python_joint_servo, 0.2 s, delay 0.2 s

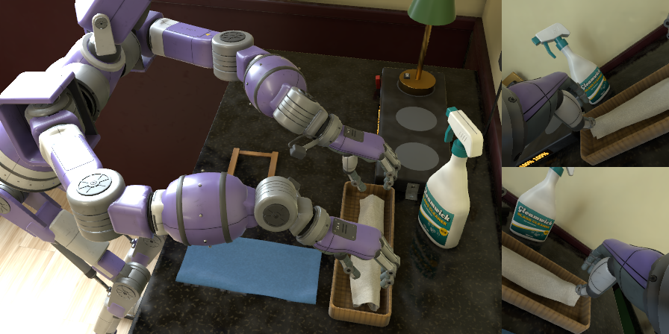R joints 135 52 -94 66 -100 41 -164, 747 -357 83, 34 2 -94, 94 5 34, 34, tips 15 22 125, 21 72 125, 4 71 125, -13 72 122. L joints 130 -13 -83 42 38 -69 66, 734 -133 82, 34 2 -94, -94 -5 -34, 34, tips 15 -22 124, 21 -71 125, 4 -71 125, -13 -72 122. Torso joints 297. Base. Camera 710 -1048 909, -18 73 -66, 97 24 0
right.servo_j([2.353, 0.914, -1.640, 1.157, -1.741, 0.709, -2.855])
right.gripper.move(0.034)
right.move_thumb(0.015, 0.022, 0.125)
right.move_index(0.021, 0.072, 0.125)
right.move_middle(0.004, 0.071, 0.125)
right.move_ring(-0.013, 0.072, 0.122)
left.servo_j([2.263, -0.231, -1.448, 0.740, 0.671, -1.207, 1.144])
left.gripper.move(0.034)
left.move_thumb(0.015, -0.022, 0.124)
left.move_index(0.021, -0.071, 0.125)
left.move_middle(0.004, -0.071, 0.125)
left.move_ring(-0.013, -0.072, 0.122)
torso.move(0.297)
base.move(0.000, 0.000, 0.000)

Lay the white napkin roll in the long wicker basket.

right.servo_j([2.510, 1.099, -1.630, 1.447, -1.753, 0.927, -2.771])
left.servo_j([2.426, -0.107, -1.490, 1.110, 0.872, -1.448, 1.283])
left.move_index(0.021, -0.072, 0.125)
left.move_middle(0.004, -0.072, 0.125)
left.move_ring(-0.013, -0.072, 0.121)
torso.move(0.294)
